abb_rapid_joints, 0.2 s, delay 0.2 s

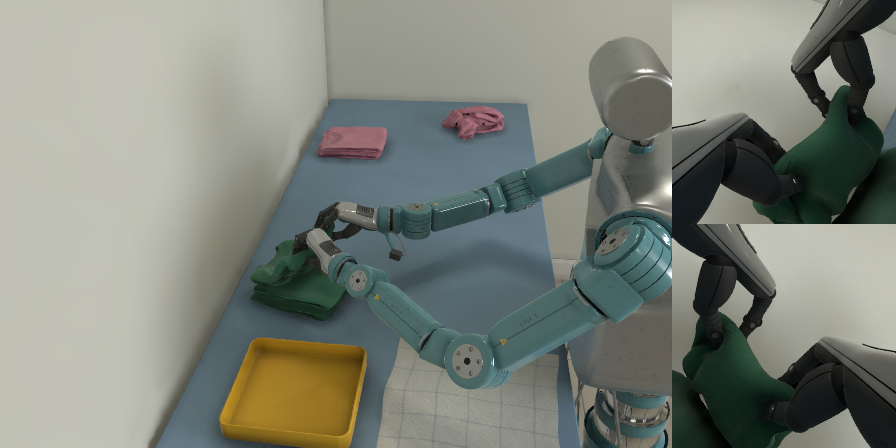R joints 58 15 -61 77 -38 -39 75, 718 -36 136, 80 8 -60, 56 24 79, 6, tips 16 28 125, 21 50 125, 4 50 127. L joints 51 15 -40 73 -3 -11 29, 729 64 135, 76 -26 -59, -49 36 -79, 4, tips 17 -33 125, 21 -52 126, 9 -51 126. Torso joints 262. Base. Camera 178 1197 966, 32 -79 -52, -93 -35 -4
T_ROB_R: MoveAbsJ [58.1,14.5,-61.1,76.8,-37.6,-38.5,75.3], vmax, fine, tool0;
T_ROB_R: g_MoveTo 6.5;
T_ROB_R: Set_thumb [16.0,28.3,125.3];
T_ROB_R: Set_index [21.3,49.6,125.4];
T_ROB_R: Set_middle [4.5,50.1,127.1];
T_ROB_L: MoveAbsJ [50.8,14.8,-40.3,73.0,-2.6,-10.9,29.3], vmax, fine, tool0;
T_ROB_L: g_MoveTo 3.6;
T_ROB_L: Set_thumb [17.3,-32.7,124.6];
T_ROB_L: Set_index [21.0,-51.6,126.0];
T_ROB_L: Set_middle [8.6,-51.0,125.7];
Set_torso [261.8];
Set_base [0.0,0.0,0.0];

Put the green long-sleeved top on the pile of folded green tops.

T_ROB_R: MoveAbsJ [54.9,16.0,-62.7,81.1,-38.2,-41.6,76.5], vmax, fine, tool0;
T_ROB_R: g_MoveTo 0.5;
T_ROB_R: Set_thumb [19.6,69.0,107.3];
T_ROB_R: Set_index [18.2,25.5,112.7];
T_ROB_R: Set_middle [5.2,35.3,118.2];
T_ROB_L: MoveAbsJ [45.5,16.2,-39.2,78.6,-3.8,-12.9,29.0], vmax, fine, tool0;
T_ROB_L: g_MoveTo 0.0;
T_ROB_L: Set_thumb [19.1,-68.4,107.2];
T_ROB_L: Set_index [18.6,-26.2,112.8];
T_ROB_L: Set_middle [4.8,-38.9,118.2];
